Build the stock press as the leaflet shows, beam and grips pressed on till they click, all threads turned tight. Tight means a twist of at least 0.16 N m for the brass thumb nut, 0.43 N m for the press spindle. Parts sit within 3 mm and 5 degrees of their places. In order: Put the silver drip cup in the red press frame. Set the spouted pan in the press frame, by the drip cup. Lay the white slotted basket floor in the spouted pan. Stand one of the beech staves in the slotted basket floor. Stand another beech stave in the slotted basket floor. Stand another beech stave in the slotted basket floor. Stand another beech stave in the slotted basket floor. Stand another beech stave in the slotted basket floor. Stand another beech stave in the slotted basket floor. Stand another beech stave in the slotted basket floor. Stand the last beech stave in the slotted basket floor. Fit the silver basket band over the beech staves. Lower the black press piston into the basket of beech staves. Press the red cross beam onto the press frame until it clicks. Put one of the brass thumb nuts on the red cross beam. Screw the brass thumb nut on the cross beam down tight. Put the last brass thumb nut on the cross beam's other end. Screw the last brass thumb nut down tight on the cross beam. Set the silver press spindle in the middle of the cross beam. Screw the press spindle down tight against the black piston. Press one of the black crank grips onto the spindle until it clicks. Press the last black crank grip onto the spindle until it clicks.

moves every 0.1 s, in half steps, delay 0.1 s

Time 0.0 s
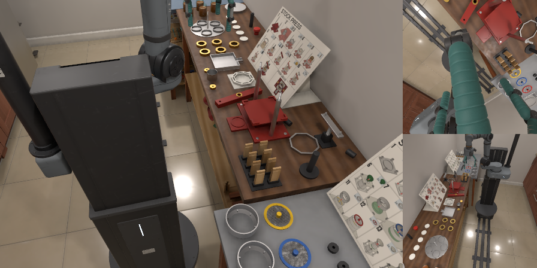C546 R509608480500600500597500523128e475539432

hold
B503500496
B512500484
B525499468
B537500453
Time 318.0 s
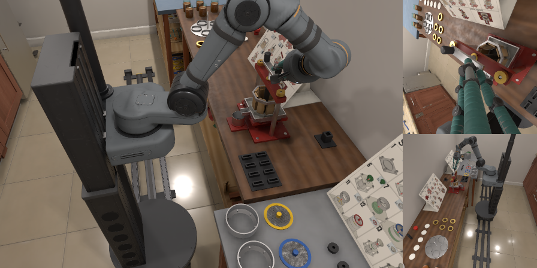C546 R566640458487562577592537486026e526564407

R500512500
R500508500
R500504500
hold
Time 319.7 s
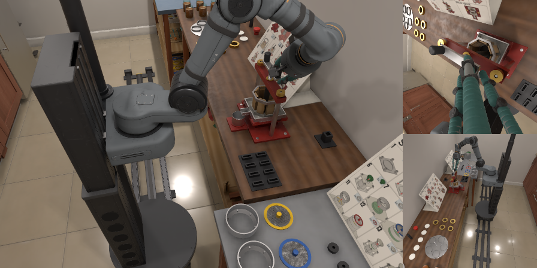C546 R566643459489577563593530480038e520561413

R501498506462500492500
R499496504464500493500
R500496503464500493500
R500496503464500493500
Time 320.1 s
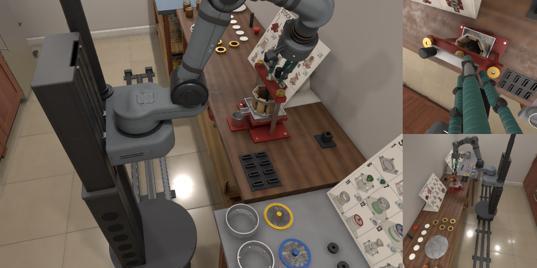C546 R565642460493592539594519473038e514559423

R499496504463500495500
R499496504463500495500
R499498504468500494500
R499498504473500495500
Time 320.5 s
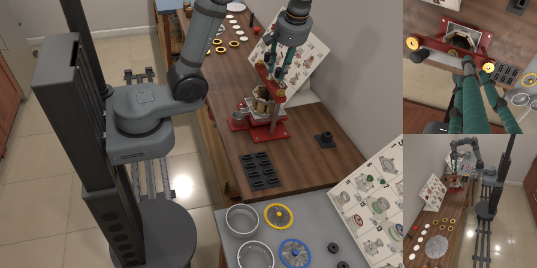C546 R566641460498599513595506469038e512559433

R499498502484500497500
hold
hold
hold
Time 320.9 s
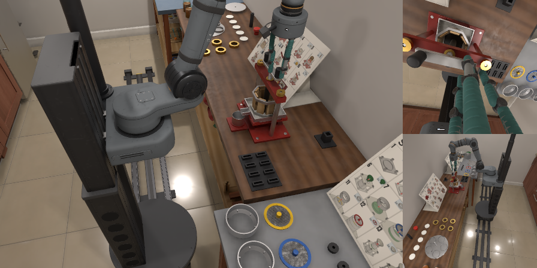C546 R565641461500600500595500469038e512560438

R500500500500500500462
hold
hold
hold
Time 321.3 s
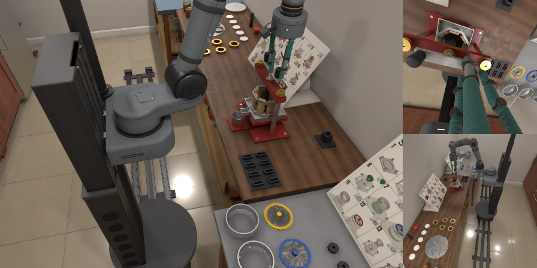C546 R565641461500600500595500469033e512560438

hold
hold
hold
hold
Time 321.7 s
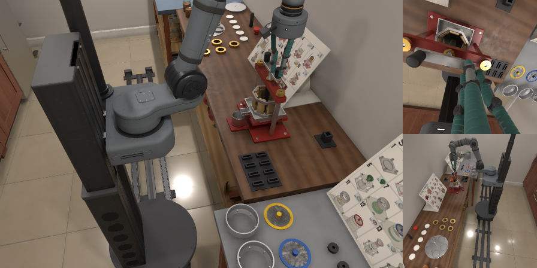C546 R565641461500600500595500469021e512560438

R500504500
R500510500
R500514500
R500520500
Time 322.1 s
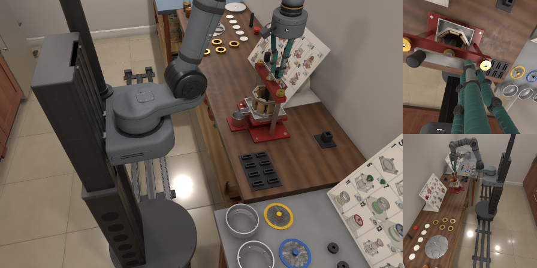C546 R565641461501600500595499469021e511559438

R500522500
hold
R502522501
hold
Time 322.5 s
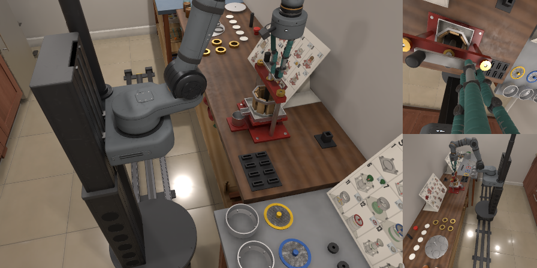C546 R565641461501600501595499469021e512559438

hold
R500512500
R500502500
R500496500
R500494500
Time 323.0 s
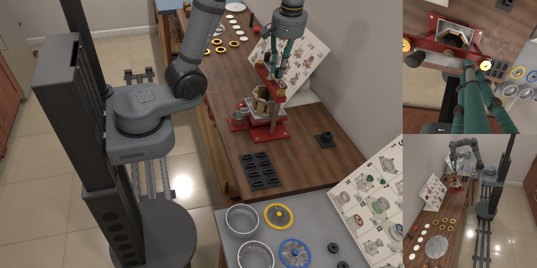C546 R565641461501600500595499469021e511560438

R500492500
hold
hold
R500496500
R500498500499500502511
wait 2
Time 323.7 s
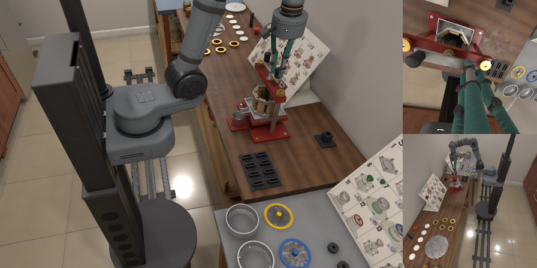C546 R565641461500600500595500468022e512560438

hold
hold
R500492500
R500478500
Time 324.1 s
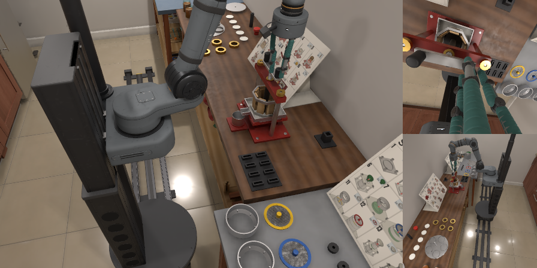C546 R566641461500600500595500469032e512560438

R500456500
R500440500500500500540
R500432500500500500540
R500434500500500500540
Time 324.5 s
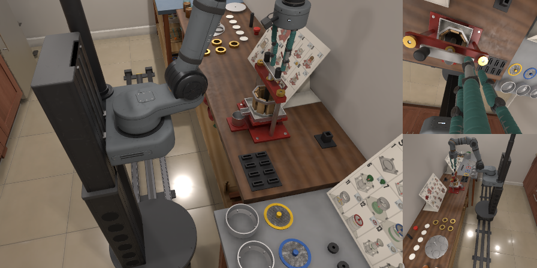C546 R566632461500600500595500468034e512560437

R500450500500500500540
R500470500500500500540
R500486500500500500540
R500496500500500500540
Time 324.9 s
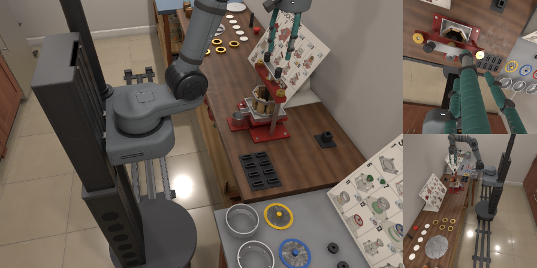C546 R565621461501600500595499468066e513560437

R500500500500500503540
R500500500499500502540
R500500500500500500535
hold
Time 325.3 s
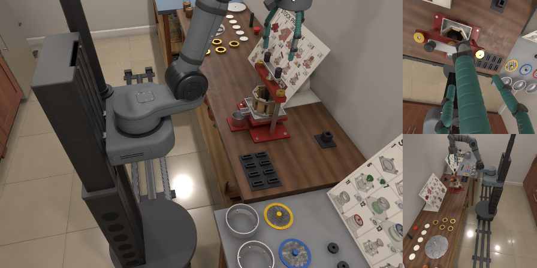C546 R566620461500600500595500468102e513560437

hold
hold
hold
R501502498
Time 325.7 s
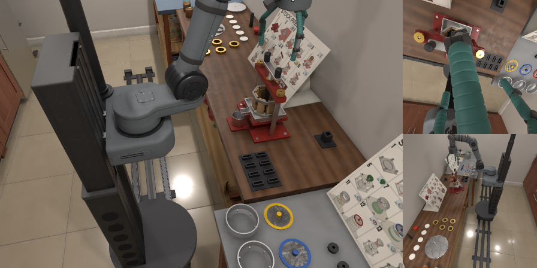C546 R565620461500600500595500468128e513560437

hold
hold
hold
hold
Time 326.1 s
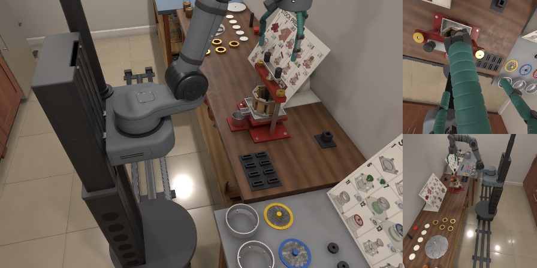C546 R566621461500600500595500468128e513560437

hold
hold
hold
hold
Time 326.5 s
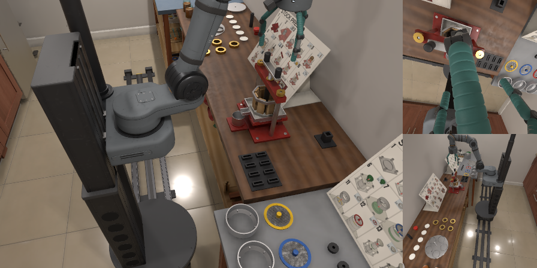C546 R565621461500600500595500468128e513560437

hold
hold
hold
hold
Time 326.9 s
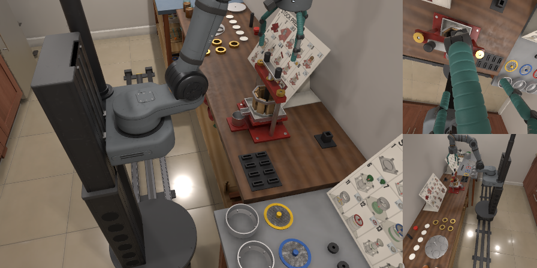C546 R565621461500600500595500468128e513560437

done
